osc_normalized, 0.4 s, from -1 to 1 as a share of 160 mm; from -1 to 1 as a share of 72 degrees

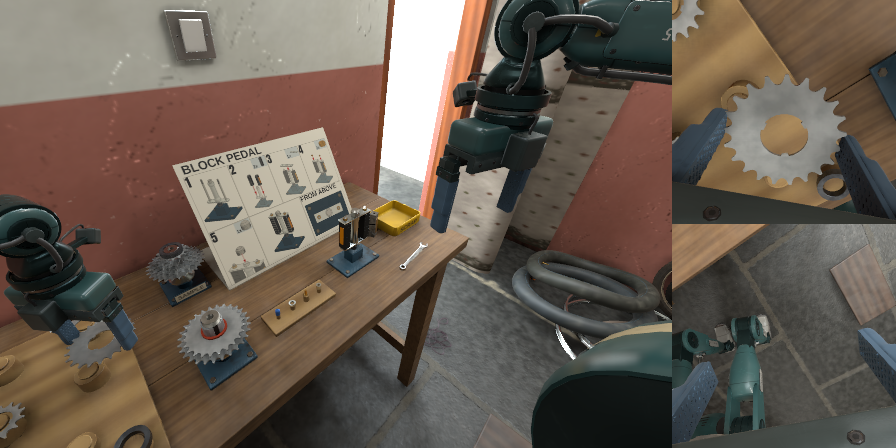R 335 -344 304, 0 0 -100, 0 -100 0, 110. L 506 182 116, 0 1 -100, -50 -87 -1, 85. Base. Camera 110 -37 510, 75 -34 -56, -41 -91 0

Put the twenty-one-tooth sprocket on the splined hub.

[0.000, 0.000, 0.000, 0.000, 0.000, 0.000, -1.00, -0.074, -0.399, 0.128, -0.003, -0.001, 0.218, -0.37, 0.000, 0.000, 0.000]
